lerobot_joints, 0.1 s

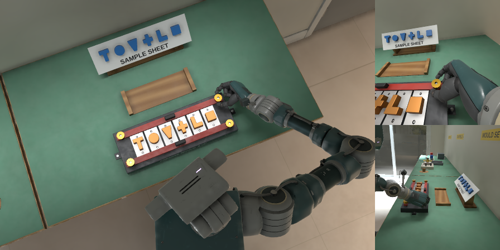R joints 49 60 -86 101 59 -8 61, 505 -107 66, -4 71 -71, 100 6 1, 18, tips 15 24 124, 15 70 125, 6 43 74, -10 40 66, -21 39 60. Torso joints 786. Base. Camera 10 41 1485, 27 -2 -96, -7 -100 0
{"j1.pos": 48.6, "j2.pos": 60.3, "j3.pos": -85.8, "j4.pos": 101.0, "j5.pos": 59.3, "j6.pos": -7.7, "j7.pos": 61.3, "grip.pos": 19, "thumb_x.pos": 14.9, "thumb_y.pos": 23.6, "thumb_z.pos": 124.5, "index_x.pos": 15.2, "index_y.pos": 69.9, "index_z.pos": 125.4, "middle_x.pos": 5.9, "middle_y.pos": 43.4, "middle_z.pos": 73.9, "ring_x.pos": -10.1, "ring_y.pos": 40.2, "ring_z.pos": 65.6, "little_x.pos": -21.0, "little_y.pos": 38.7, "little_z.pos": 59.8, "t1.pos": 786.5, "forward.pos": 0.0, "left.pos": 0.0, "turn_left.pos": 0.0}

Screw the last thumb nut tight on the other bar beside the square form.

{"j1.pos": 49.3, "j2.pos": 60.4, "j3.pos": -86.8, "j4.pos": 100.7, "j5.pos": 60.1, "j6.pos": -7.1, "j7.pos": 60.7, "grip.pos": 11, "thumb_x.pos": 14.9, "thumb_y.pos": 28.7, "thumb_z.pos": 124.5, "index_x.pos": 15.2, "index_y.pos": 65.0, "index_z.pos": 125.4, "middle_x.pos": 5.7, "middle_y.pos": 43.6, "middle_z.pos": 73.3, "ring_x.pos": -10.1, "ring_y.pos": 40.3, "ring_z.pos": 65.2, "little_x.pos": -20.7, "little_y.pos": 38.8, "little_z.pos": 59.9, "t1.pos": 786.5, "forward.pos": -0.1, "left.pos": -0.3, "turn_left.pos": 0.0}
